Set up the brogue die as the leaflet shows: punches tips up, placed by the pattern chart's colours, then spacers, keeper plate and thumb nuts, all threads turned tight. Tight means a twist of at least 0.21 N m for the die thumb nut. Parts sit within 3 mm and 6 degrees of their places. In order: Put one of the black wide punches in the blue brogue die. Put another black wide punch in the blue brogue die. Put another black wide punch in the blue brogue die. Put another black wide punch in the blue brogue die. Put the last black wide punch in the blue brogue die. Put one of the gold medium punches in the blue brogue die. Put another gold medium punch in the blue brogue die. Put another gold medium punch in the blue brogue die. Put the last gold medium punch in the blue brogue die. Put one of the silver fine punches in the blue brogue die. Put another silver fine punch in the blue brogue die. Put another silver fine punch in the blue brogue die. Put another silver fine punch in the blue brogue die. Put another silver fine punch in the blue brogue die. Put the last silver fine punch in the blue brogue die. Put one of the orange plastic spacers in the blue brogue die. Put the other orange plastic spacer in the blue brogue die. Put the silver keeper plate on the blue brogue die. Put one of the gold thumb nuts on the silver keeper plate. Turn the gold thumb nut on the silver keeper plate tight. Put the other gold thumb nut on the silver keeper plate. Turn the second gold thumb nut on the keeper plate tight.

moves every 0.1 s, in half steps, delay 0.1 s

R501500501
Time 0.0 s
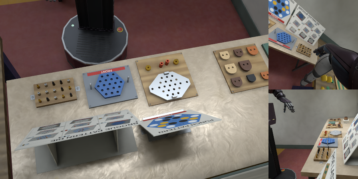C565 R441692443500600500496500400081t513490603i518589604m503590605r489590602l476588586e379641493

hold
Ri501500500r500491501l500498501
Rm501500500r500464495l502480506
Ri502500500m502500500r502446473l505455497
Rr502456456l506448473
Rl504466460
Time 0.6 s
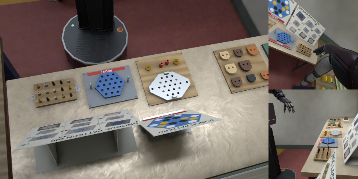C565 R441692443500600500496500400081t513490603i519589604m504590605r489554597l478567591e379641493

hold
Rl500500487
Rr500500498l501500498
Rr500500498l500500498 B503502502
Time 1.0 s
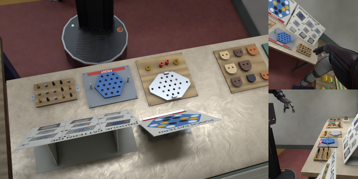C565 R441692443500600500496500400081t513489603i520589604m505590605r491533559l482533552e379641493

B509508508
Rr500500498 B518516516
B526524524
B533532530
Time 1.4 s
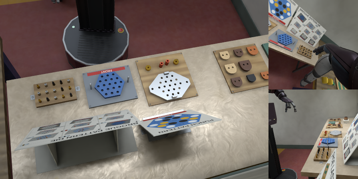C565 R446692439501600500499500400081t513489603i520589604m505590605r491533557l482533551e384641487

Rr500500499 B539537535
B544541539
B546544542
B547546544
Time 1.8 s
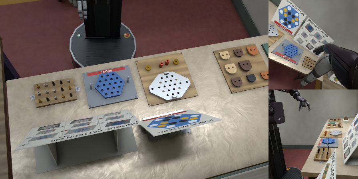C565 R474692421500600500509500400081t513489603i520589604m505590605r491533556l482533550e406641463

B547545543
B544542540
B540538537
B534532531
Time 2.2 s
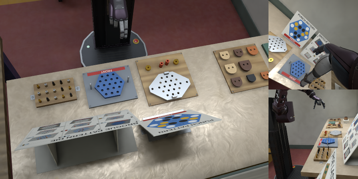C565 R511692403500600500522500402081t513489603i520589604m505590605r491533556l482533550e438641437

B527525524
R497496506 B520518518
B511510510
hold
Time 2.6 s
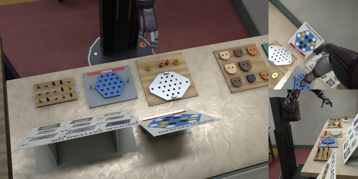C565 R534692395500600500529500404081t513489603i520589604m505590605r491533556l482533550e458641423

hold
hold
hold
hold
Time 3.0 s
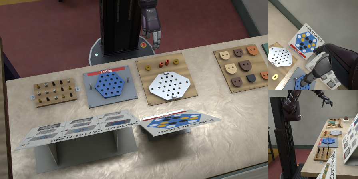C565 R534692395500600500530500405081t513489603i520589604m505590605r491533556l482533550e459641422

hold
hold
hold
R489506497t500510501i500487501m500489500e489496509
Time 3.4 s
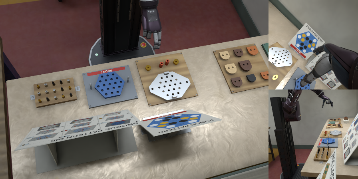C565 R535692394500600500530500405081t513489603i520589604m505590605r491533556l482533550e460641422

R474512492500502500500t500512501i500485501m500488500e478496515
R452522484499506501500t500513501i500487500m500488500e459508514
R435530479497508500500t500512500i500489500m500488500e442526508
R416542472497508500500t500512500i500488500m500488500e425542509
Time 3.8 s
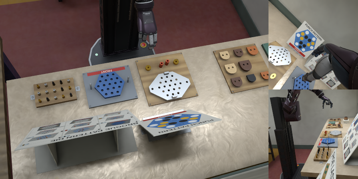C565 R530694393500600500528500404063t513501605i520575605m505578605r491533556l482533550e456641423

R406550468497510500500t500512500i500488500m500488500e420552511
R402556467497512500500t500512500i500488500m500488500
R403558468497514500500t500510500i500495500m500488500
R405560469497516500500t500509500i500495500m500495500
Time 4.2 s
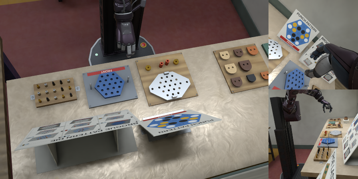C565 R511704386501600498522498402035t513514605i520561605m505564605r491533556l482532550e440651426

R406562468496516501500t500503500i500496500m500495500
R406564468496516501500t500504500
R406566468496516501500t500506499i500496499m500495499r500501499l501500499e445584531
R407568469496516501500t500501500i500499500m500499500e451586533
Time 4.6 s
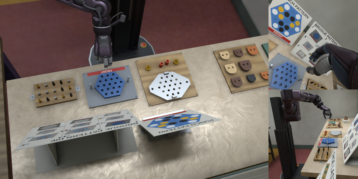C565 R492717379500600496511496401021t513522605i520555606m505556606r491533556l482532550e427666431

R409570468496516501500t500501500e455580538
R410570469497516500500t500499500i500501500e464568537
R416568472497516500500l500500501
R425564475496514501500
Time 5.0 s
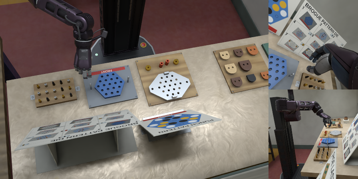C565 R473731372500600494500494400018t513524605i520554605m505555605r491534555l482533549e418682437

R433558477494512500500
R446548481497510500500
R456540485497510500500
R469530489
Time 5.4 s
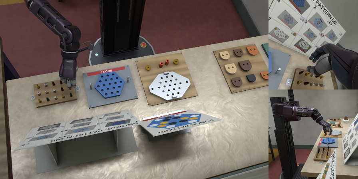C565 R459742367499600492492492401018t513524604i520554605m505555605r491534555l482533550e415687442

R477522492499504501500
R487512496
hold
hold
